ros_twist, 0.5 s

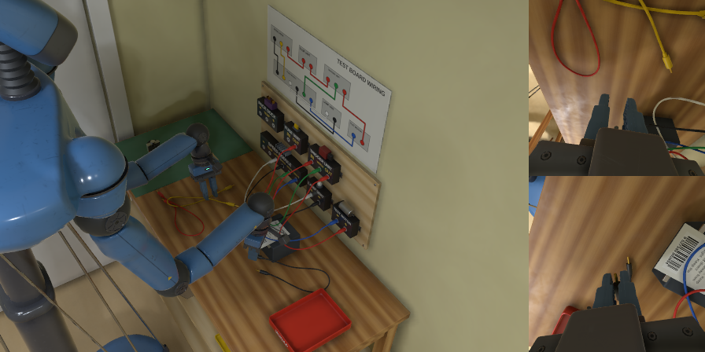R 498 -107 116, -6 8 -99, 77 63 0, 10. L 508 191 119, -2 -29 -96, 100 -7 0, 22. Base. Camera -58 -1029 1437, 40 62 -68, 84 -54 0

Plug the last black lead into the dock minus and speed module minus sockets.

right_twist: {linear: {x: -0.004, y: 0.010, z: 0.007}, angular: {x: 0.44, y: 0.27, z: -0.48}}
right_gripper: {position: 0.000}
left_twist: {linear: {x: 0.000, y: 0.000, z: 0.000}, angular: {x: 0.00, y: 0.00, z: 0.00}}
left_gripper: {position: 0.022}
cmd_vel: {linear: {x: 0.000, y: 0.000}, angular: {z: 0.000}}
